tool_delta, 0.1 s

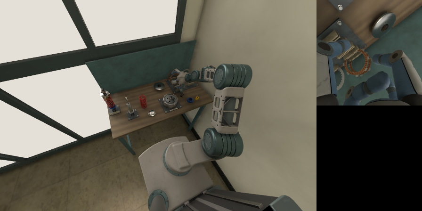R 148 608 710, -41 66 63, -38 -75 54, 107, tips 0 -64 158, 22 0 158, 0 62 157, 24 0 98. Base. Camera 749, 0 81 59, 100 0 0

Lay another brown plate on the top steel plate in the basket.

R469505526494502448501t500500500i500500500m500500500r500500501 B500500500
